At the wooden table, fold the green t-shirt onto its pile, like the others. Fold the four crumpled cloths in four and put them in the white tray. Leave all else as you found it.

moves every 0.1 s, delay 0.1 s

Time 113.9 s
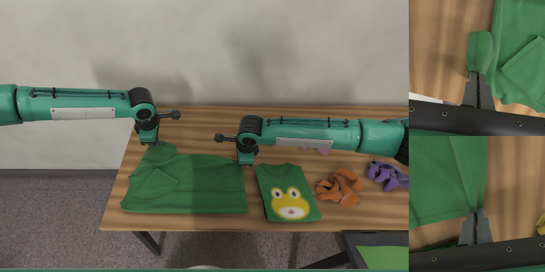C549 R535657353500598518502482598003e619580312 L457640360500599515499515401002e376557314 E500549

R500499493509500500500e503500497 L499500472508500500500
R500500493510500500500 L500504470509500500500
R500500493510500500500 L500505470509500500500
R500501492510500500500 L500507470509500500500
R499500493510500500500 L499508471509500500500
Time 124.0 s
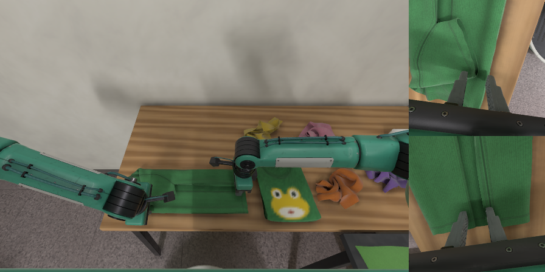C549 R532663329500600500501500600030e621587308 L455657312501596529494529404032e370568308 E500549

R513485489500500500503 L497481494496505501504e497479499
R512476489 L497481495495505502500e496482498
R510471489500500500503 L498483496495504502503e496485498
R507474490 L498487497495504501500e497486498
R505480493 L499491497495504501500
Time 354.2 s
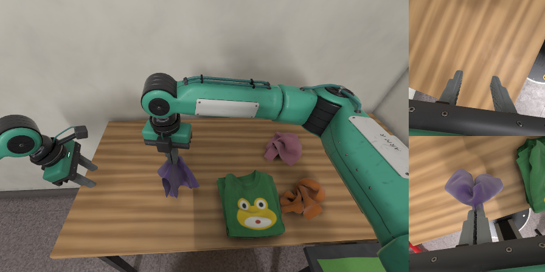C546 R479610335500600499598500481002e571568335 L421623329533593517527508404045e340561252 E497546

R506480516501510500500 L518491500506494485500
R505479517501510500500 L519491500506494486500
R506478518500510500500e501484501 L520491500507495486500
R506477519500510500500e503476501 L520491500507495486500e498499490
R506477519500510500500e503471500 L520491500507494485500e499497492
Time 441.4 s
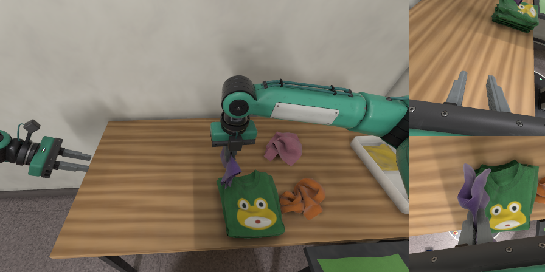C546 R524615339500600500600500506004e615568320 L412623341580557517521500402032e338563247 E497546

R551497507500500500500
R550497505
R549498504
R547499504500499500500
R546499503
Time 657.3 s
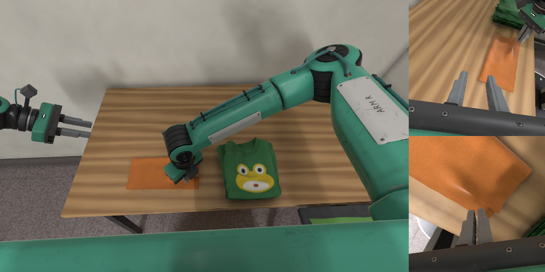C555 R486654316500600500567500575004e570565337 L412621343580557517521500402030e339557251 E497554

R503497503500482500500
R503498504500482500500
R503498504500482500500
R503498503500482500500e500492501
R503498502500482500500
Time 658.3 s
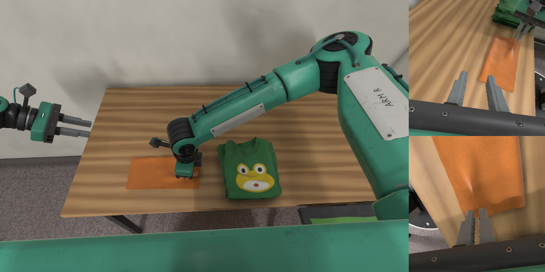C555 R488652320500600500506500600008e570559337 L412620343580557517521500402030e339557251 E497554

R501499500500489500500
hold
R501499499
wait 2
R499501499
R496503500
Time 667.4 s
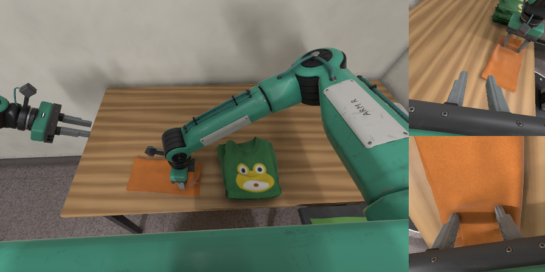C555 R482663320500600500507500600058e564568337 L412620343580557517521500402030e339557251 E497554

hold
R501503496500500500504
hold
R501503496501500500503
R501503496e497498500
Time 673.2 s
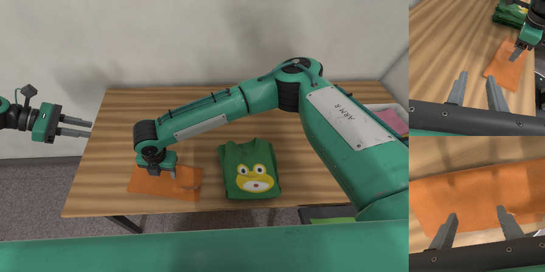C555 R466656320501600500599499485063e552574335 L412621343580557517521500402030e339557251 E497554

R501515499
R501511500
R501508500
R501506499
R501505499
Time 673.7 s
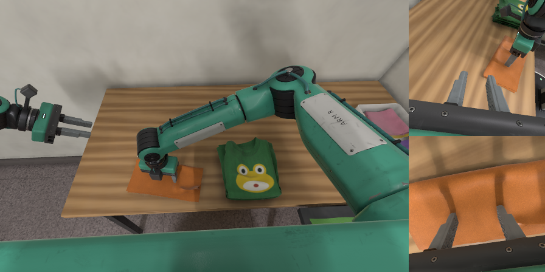C555 R466663320501600500599499484063e552578335 L412621343580557517521500402030e339557251 E497554

R501504499
R501504499
hold
hold
R501504499500500500496
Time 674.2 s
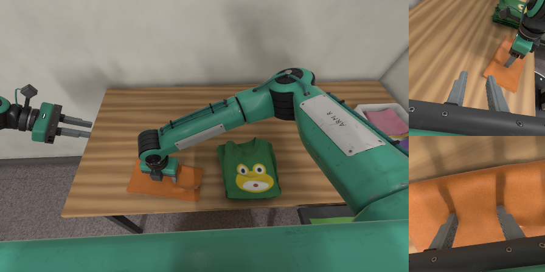C555 R465664321500600500599500484062e552578335 L412621343580557517521500402030e339557252 E497554

hold
R502503499
hold
R502503499500500499495
hold
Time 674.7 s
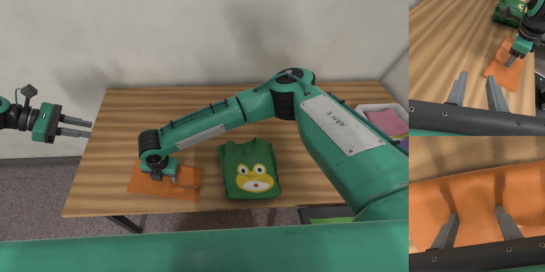C555 R466664320500600500599500484054e552578335 L412621343580557517521500402030e339557252 E497554

hold
hold
R502503499500501500494
hold
hold
hold
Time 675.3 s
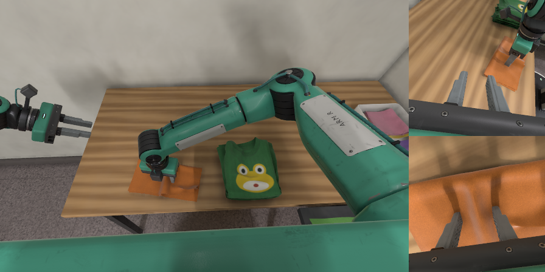C555 R466664320500600501599500484048e552578335 L412621343580557517521500402030e339557252 E497554

R502503499500500499495
hold
hold
hold
R502503499500500500495
hold
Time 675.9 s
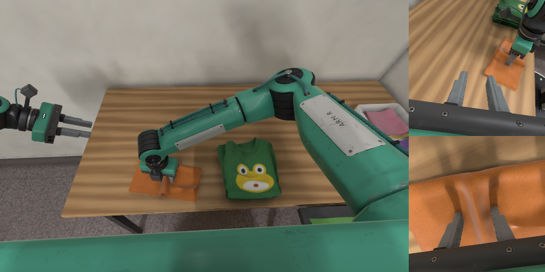C555 R465664320500600501599500484039e552578335 L412621343580557517521500402030e339557252 E497554

hold
hold
R502503499500500499494
hold
hold
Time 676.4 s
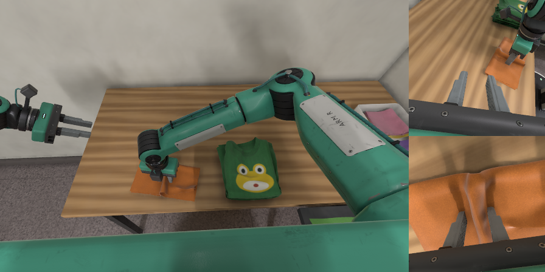C555 R466664320500600501599500484033e552578335 L412621343580557517521500402030e339557252 E497554

hold
R502503499499500500495
hold
hold
hold
R502503499500500499494
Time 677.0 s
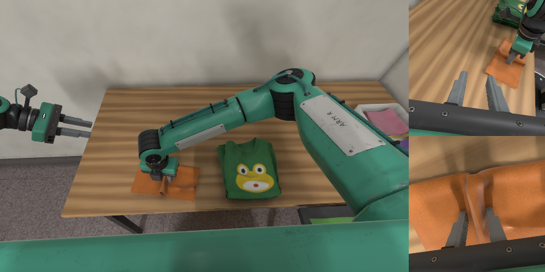C555 R465664320500600500599500484029e552578335 L412621343580557517521500402030e339557252 E497554

hold
hold
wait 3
R502503499500500500496
hold
hold
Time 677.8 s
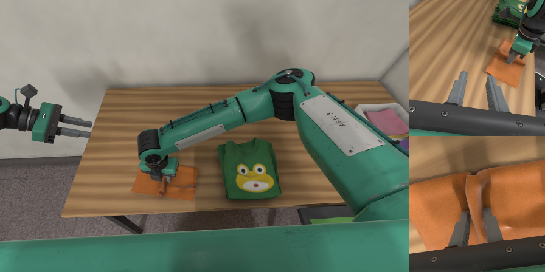C555 R466664320500600500599500484020e552578335 L412621343580557517521500402030e339557252 E497554

hold
R502502499500500499495
hold
hold
hold
R502502499500500500496
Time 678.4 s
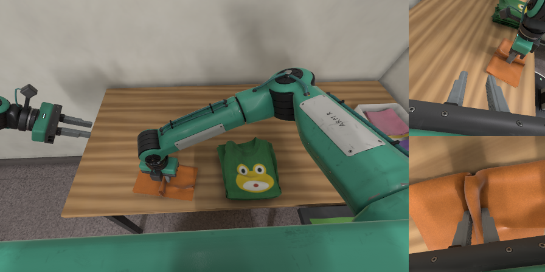C555 R466664320500600500599500484016e552578335 L412621343580557517521500402030e339557252 E497554

hold
hold
hold
R501502499500500500495
hold
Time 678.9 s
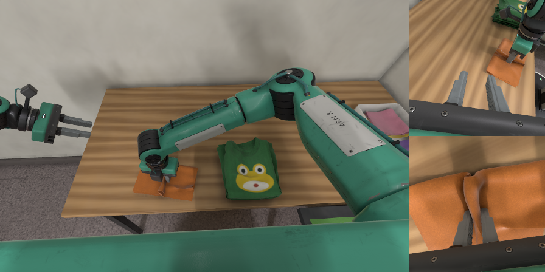C555 R466664320500600500599500484012e552578335 L412621343580557517521500402030e339557252 E497554

hold
hold
R501502499500500500494
R501501499
R501501499500500500495
R501500499500500500495
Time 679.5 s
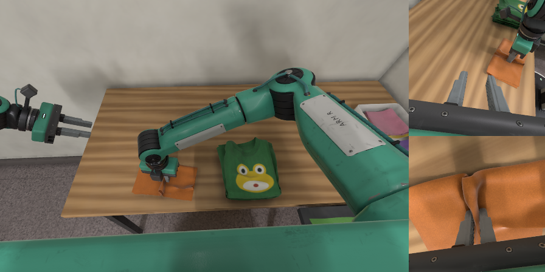C555 R466664320500600500599500484004e552578335 L412621343580557517521500402030e339557252 E497554

R501499499
R501498499
R501497499
R501496499500500500490
R501496499
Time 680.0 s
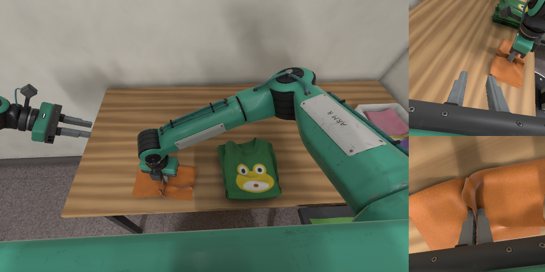C555 R466663320500600500599500484003e552578335 L412621343580557517521500402030e339557251 E497554

hold
hold
hold
R501497499
R501495500e499495501
R501491500e499494501
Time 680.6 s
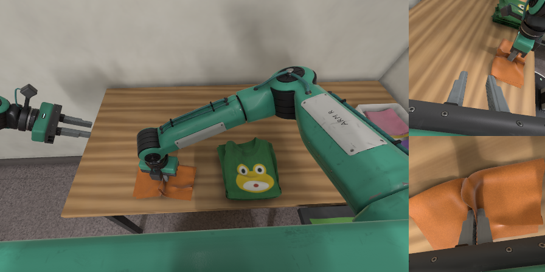C555 R466662320501600500599499484003e552577335 L412621343580557517521500402030e339557251 E497554

R501488500e501491502
R501484500
R500481500
R500478500
R501477501
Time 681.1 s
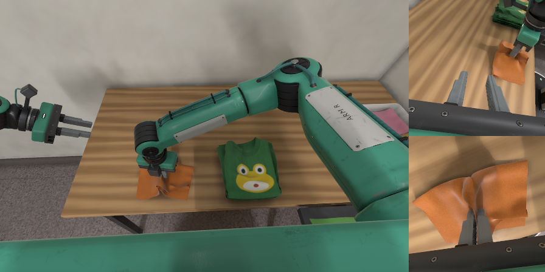C555 R466653321500600500599500484003e553571336 L412621343580557517521500402030e339557251 E497554

R501476501
R501475501
R501475501
R501476501
R501476501e500486501
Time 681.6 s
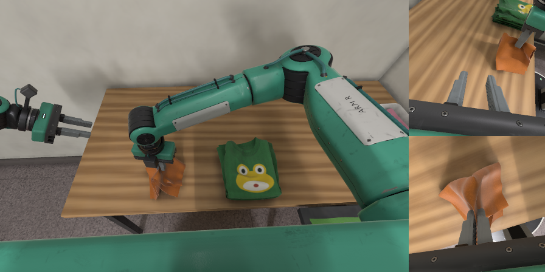C555 R466641322500600500599500484003e555565337 L412621343580557517521500402030e339557251 E497554

R501477501e500486501
R501477503e500486501
R502478505e502487501
R502475507
R502473509500499500500
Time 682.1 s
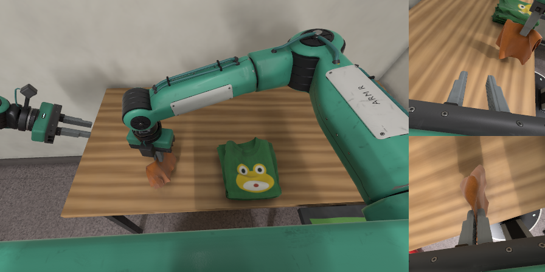C555 R466629324500600500599500484003e556557338 L412621343580557517521500402030e339557251 E497554

R502473511
R502474511500499500500
R502477511
R502480510500499500500
R502485507
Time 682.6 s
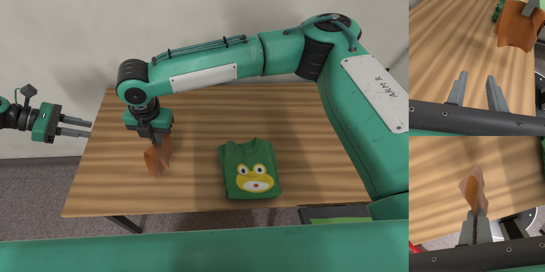C555 R467617330500600500599500486003e559551338 L412621343580557517521500402030e339557251 E497554

R501490504
R501495502
R501498500
hold
hold
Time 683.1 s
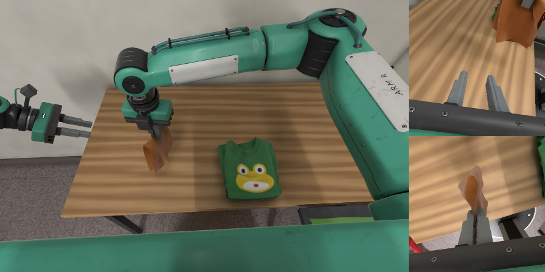C555 R467614331501600500599500486003e559550338 L412621343580557517521500402030e339557251 E497554

hold
hold
hold
hold
hold
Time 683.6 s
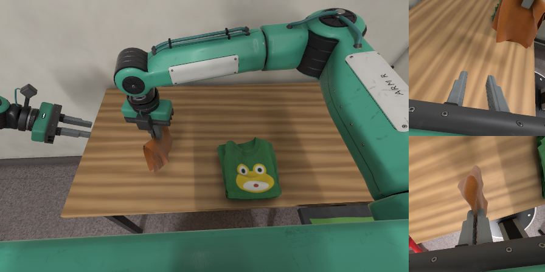C555 R467614331500600500599500486003e559550338 L412621343580557517521500402030e339557251 E497554

hold
hold
R504498499
R508498500
R513497501
R517497501
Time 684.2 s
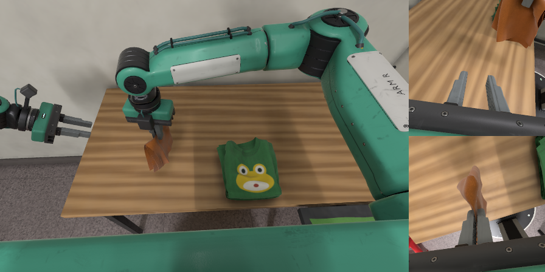C555 R469614331500600500599500486003e562549338 L412621343580557517521500402030e339557251 E497554

R522496502e521497500
R527496503e524495499
R531496504
R533496503
R535494503
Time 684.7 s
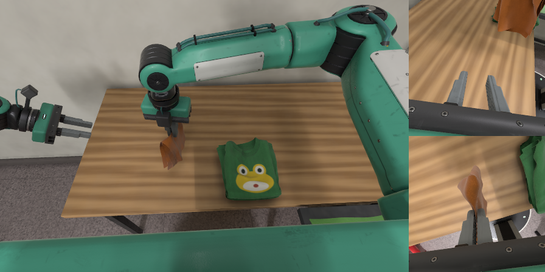C555 R481613333500600500599500486003e576548337 L412621343580557517521500402030e339557251 E497554

R537495503
R539496503
R538497503e535498491
R538497502e536496489
R537498501
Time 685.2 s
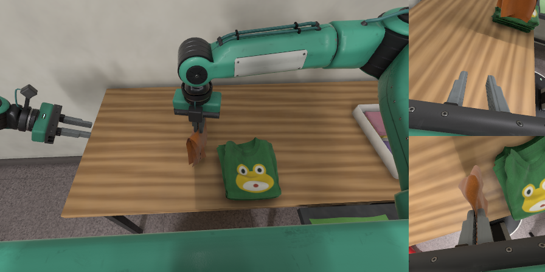C555 R500611335500600500599500486003e595547332 L412621343580557517521500402030e339557251 E497554

R537499501499500500500
R538499501498500499500
R540499501497500499500
R541499501497501500500
R543500501497501500500e538500478
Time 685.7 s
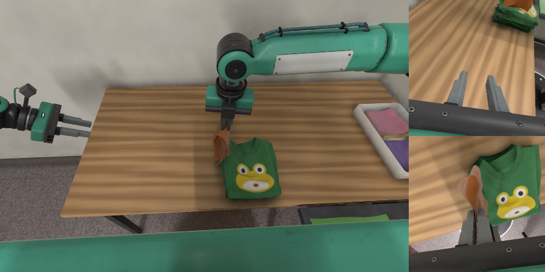C555 R520610336501600497599499486003e614547323 L412620343580557517521500402030e339557251 E497554

R545500501
R546499501498500499500
R547500502497501499500
R548500502
R548500501498501500500
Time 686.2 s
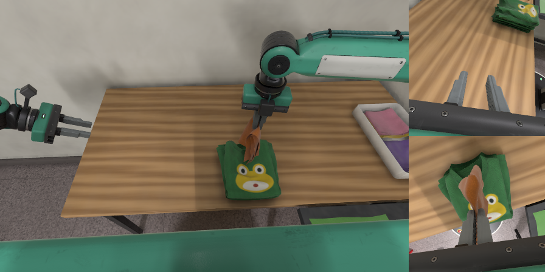C555 R543610337501600493599498485003e633549308 L412621343580557517521500402030e339557251 E497554

R549500501497500500500e531501467
R549500501497500499500e526500469
R548500502498501499500e524502469
R547500502498501499500e520503471
R547501502498501499500e519503471
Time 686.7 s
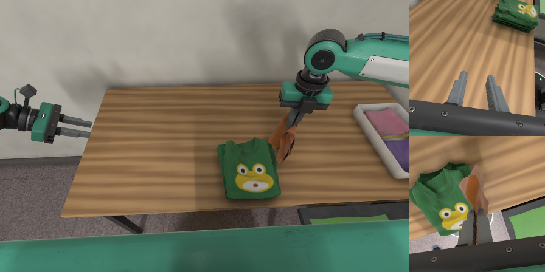C555 R568611338500599489599498484003e646550291 L412621343580557517521500402030e338557251 E497554

R546501501497501499500e516504474
R545501501496501499500e513503477
R545503501496502499500e511501478
R546504501496503498500
R547504500495503498500
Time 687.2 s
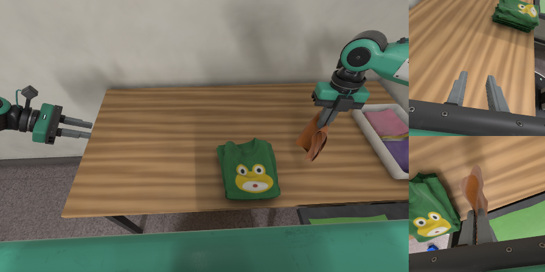C555 R592612339501598483598496481003e653551277 L412621343580557517521500402030e338557251 E497554

R547506500495503498500
R547508499495503498500
R546508499495502498500
R545509500495502498500
R542509500495503498500
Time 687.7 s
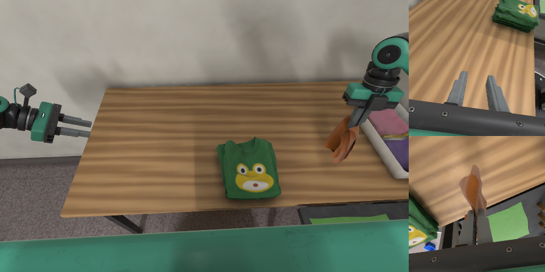C555 R617616339502596473597491477003e656554270 L412620343580557517521500402030e338557251 E497554

R540509499495503498500
R537509499495503498500e499499500
R534509499495502498500
R532508500497501498500
R531509500499501499500
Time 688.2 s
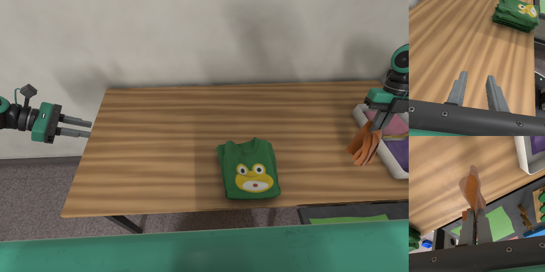C555 R636622339503593464596487474003e657555269 L412621343580557517521500402030e338557252 E497554

R531509500499501499500
R530510500
R528511500
R526510500
R523509500499501499500
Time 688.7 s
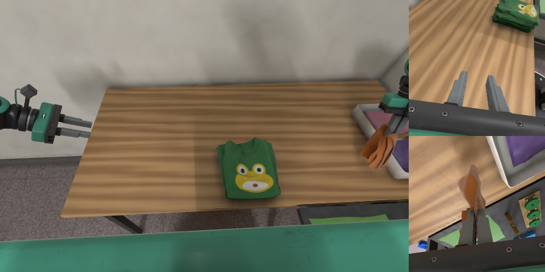C555 R652627339503593463595486473003e657556269 L412621343580557517521500402030e338557252 E497554

R520508500
R514505500
R509503499500500500500
hold
hold
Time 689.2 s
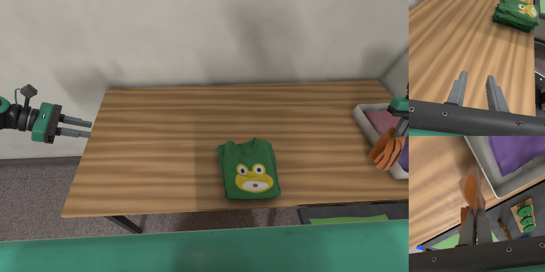C555 R660631339503592461595485472003e656557270 L412621343580557517521500402030e338557252 E497554

hold
hold
hold
R499499500
R498499500
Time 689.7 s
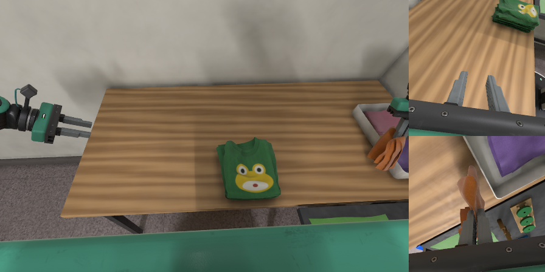C555 R660631339503592461595485472003e656557270 L412621343580557517521500402030e338557252 E497554

hold
hold
hold
hold
E492498
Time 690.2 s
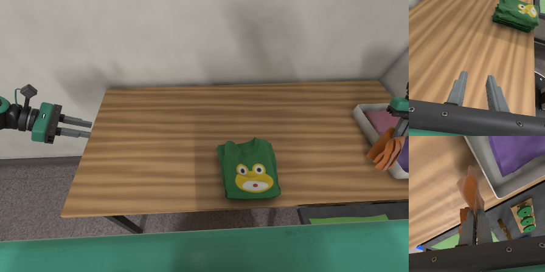C555 R659631340503592461595485472003e656557270 L412621343580557517521500402030e338557252 E497554

E468489
E435477
E403466
E384459
E383458
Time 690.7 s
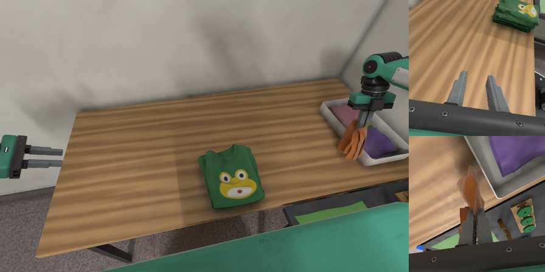C549 R625633377514592464599485499003e640559310 L385623314573557538547500412030e339559206 E482549

E400464
E433476
hold
hold
hold
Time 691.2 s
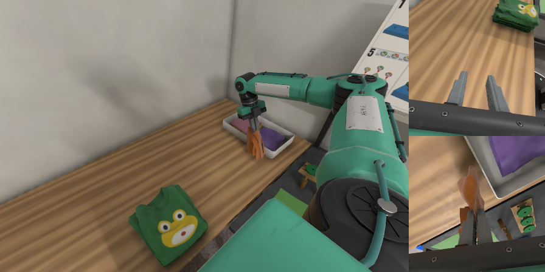C541 R554636414527592472591485539003e595562358 L361626259551557564579500438030e362562141 E458540

hold
hold
hold
R503499501
R505500504
R508502507
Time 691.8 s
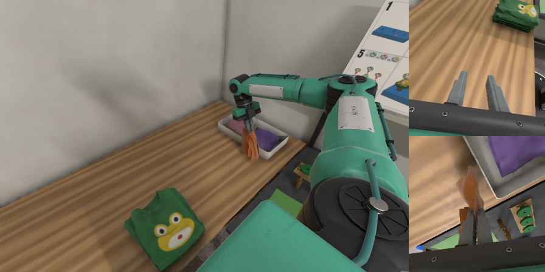C541 R553636415527592473590485540003e594562359 L360626258550557565579500439030e363562140 E457540

R510504509499500500500e494498504
R513504512
R514504514
R514506513
R513506512500500501500
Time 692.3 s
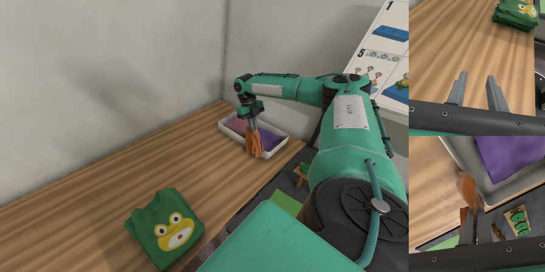C541 R560639421527592471590486540003e591562361 L360626258550557565579500439030e363562140 E457540

R512506512
R512507511
R511509510
R511509510
R511509510
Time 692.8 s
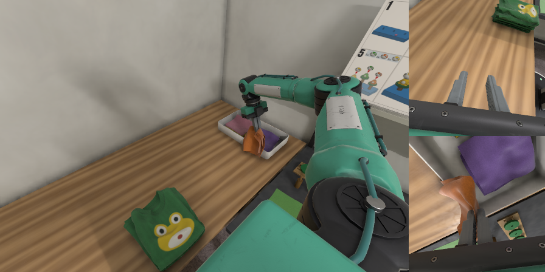C541 R565643428526592471591487540003e588564363 L360626258550557565579500439030e363562140 E457540

R510508510
R510507509
R509507508501500500500
R509506508
R509506507501499500500
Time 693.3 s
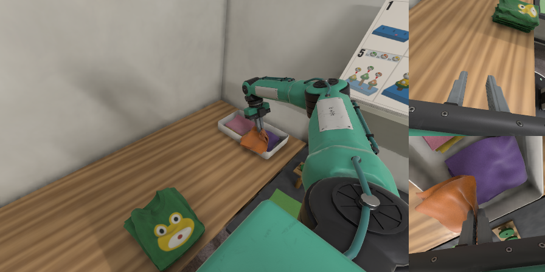C541 R570648433526592471591487540003e583567364 L360626258550557565579500439030e363562140 E457540

R508505507
R507505506501499501500
R505504504
R504502502
hold
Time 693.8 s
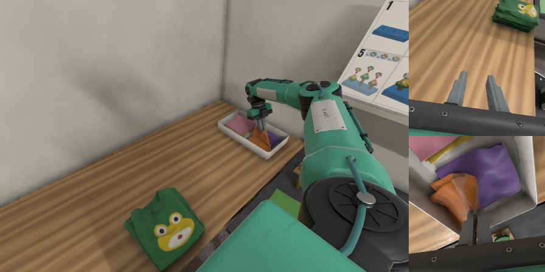C541 R573651436525593472590488541003e581569365 L360626258550557565579500439030e363562140 E457540

R501499500
hold
hold
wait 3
R501499500
R502501502501499501500
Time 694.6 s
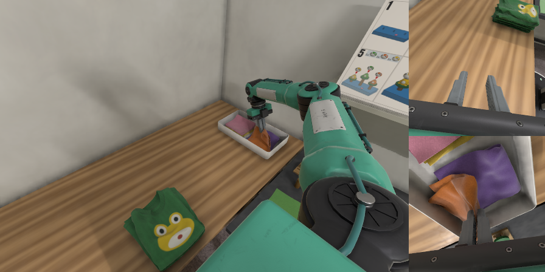C541 R574651436525593473590487541003e580569365 L360626258550557565579500439030e363562140 E457540

R504503504
R506505505501500501500
R506506506501500501500
R506507507501499501500
R507507507501499501500
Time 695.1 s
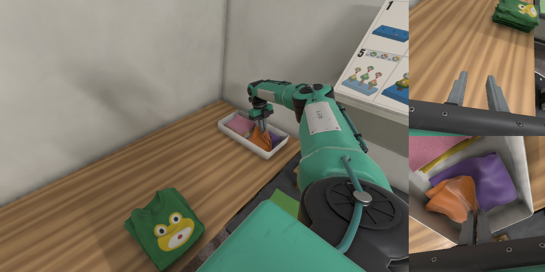C541 R576654439524594474590489542003e577572366 L360626258550557565579500439030e363562140 E457540

R506506506
R506505505501499501500
R504505504502499501500
R505506504502499501500
R505506504502499501500
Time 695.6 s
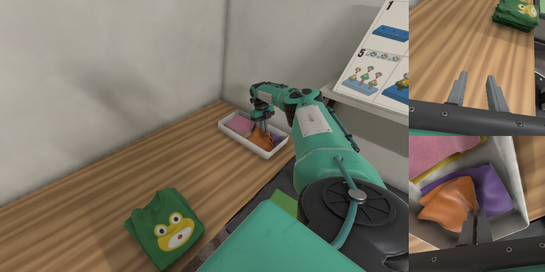C541 R579658443522595476590490543003e572576367 L360626258550557565579500439030e363562140 E457540

R504506503501499502500
R504504503501499502500
R503503502501499501500
R502501501502499501500
R501500500
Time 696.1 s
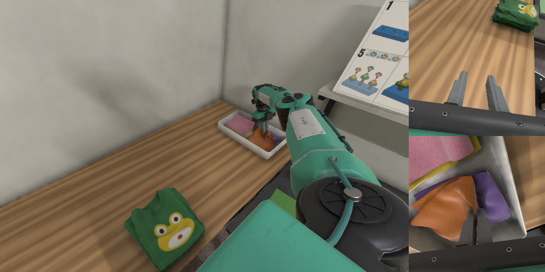C541 R581661445520596478589491545003e570579368 L360626258550557565579500439030e363562140 E457540

R501499499
hold
hold
R501499499
hold
R502500500
